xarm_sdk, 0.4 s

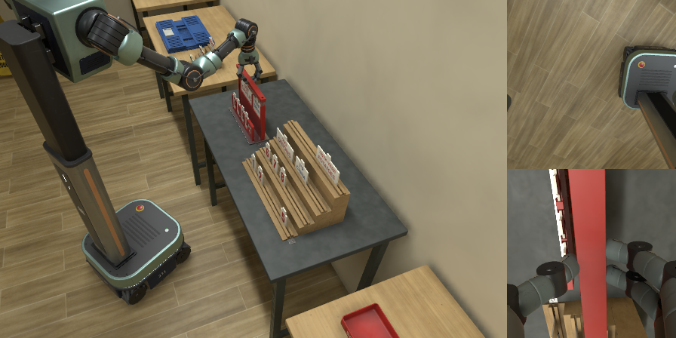R 617 -323 1058, 5 -3 -100, 88 -47 6, 15, tips 0 -16 144, 12 16 146, -12 16 146. L 418 478 1180, 0 0 -100, 0 -100 0, 126, tips 0 75 145, 12 -74 147, -12 -74 147. Base. Camera -477 -1292 1983, 53 46 -71, 65 -76 0
right.set_servo_cartesian([617.3, -323.3, 1058.2, 176.8, 0.2, 62.2])
right.set_gripper_position(103)
right.move_thumb(0.0, -16.3, 143.8)
right.move_index(11.5, 16.0, 145.9)
right.move_middle(-11.5, 16.0, 145.9)
left.set_servo_cartesian([418.0, 477.7, 1179.7, 179.9, 0.2, 0.0])
left.set_gripper_position(850)
left.move_thumb(0.0, 75.1, 145.5)
left.move_index(11.5, -74.1, 146.5)
left.move_middle(-11.5, -74.1, 146.5)
base.move(0.0, 0.0, 0.0)

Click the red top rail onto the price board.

right.set_servo_cartesian([618.5, -325.7, 1048.8, 177.9, -0.6, 62.2])
right.set_gripper_position(4)
right.move_thumb(0.0, 14.8, 125.1)
right.move_index(11.5, -11.5, 132.4)
right.move_middle(-11.5, -11.5, 132.4)
left.set_servo_cartesian([418.0, 477.8, 1179.6, 179.9, 0.2, 0.0])
